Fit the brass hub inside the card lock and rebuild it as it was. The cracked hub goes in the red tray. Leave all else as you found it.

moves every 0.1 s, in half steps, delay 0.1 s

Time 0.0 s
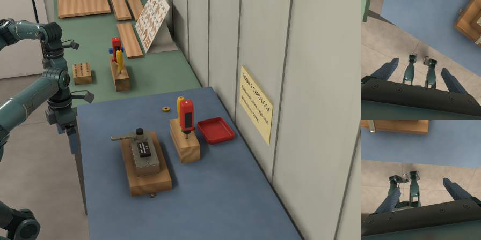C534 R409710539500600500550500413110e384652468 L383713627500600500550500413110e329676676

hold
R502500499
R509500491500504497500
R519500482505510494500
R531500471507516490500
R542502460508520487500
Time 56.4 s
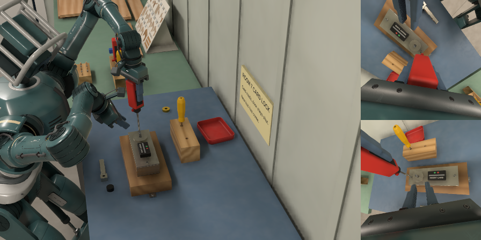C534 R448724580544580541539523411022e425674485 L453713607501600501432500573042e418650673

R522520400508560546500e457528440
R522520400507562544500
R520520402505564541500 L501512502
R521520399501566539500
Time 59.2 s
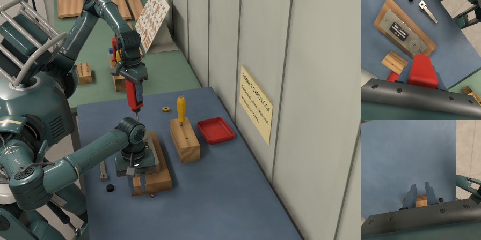C534 R461737512500600501403500477022e405687462 L453713607500600501432500573042e418650673

L505508496
hold
L504508499
L504506502
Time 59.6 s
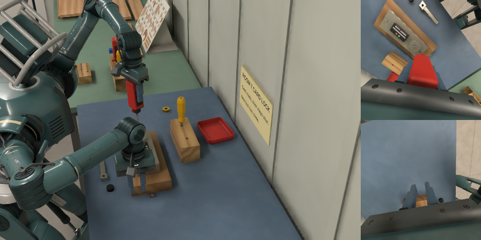C534 R461737512500600501403500477022e405687462 L453714607499600501432499574042e419650672

L502504503
hold
L500504503
hold
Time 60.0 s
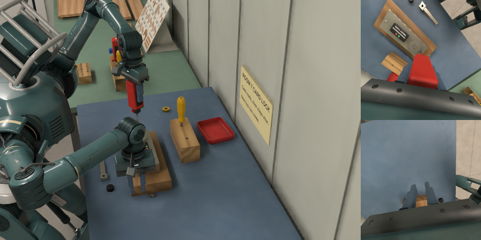C534 R461737512500600501403500477022e405687462 L453714607499600500432499574042e419650673

hold
hold
hold
hold
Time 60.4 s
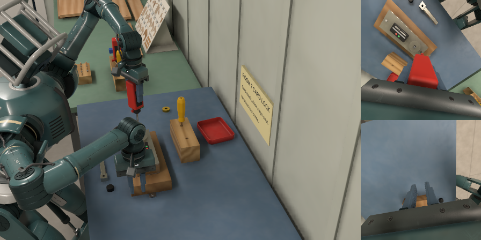C534 R461737512500600501403500477022e405687462 L453714607499600500432500574042e419650673

hold
L501504502
L501506502
L501508502
hold
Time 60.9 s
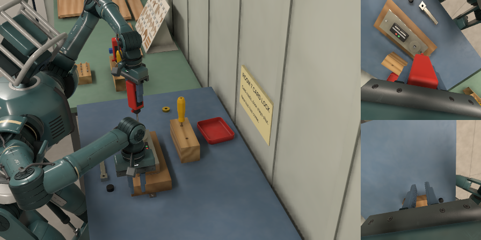C534 R461737512500600501403501477022e405687462 L453714607499600500432500574042e419650673

hold
hold
hold
L501510502
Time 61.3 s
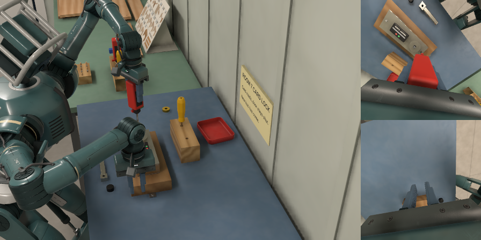C534 R461737512500600501403501477022e405687462 L453714607500600500432500574042e419650673

hold
hold
hold
hold
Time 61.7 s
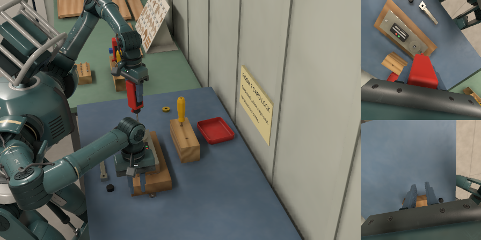C534 R461737512500600501403501477022e405687462 L453714607500600500432500574042e419650673

hold
hold
hold
L502512503
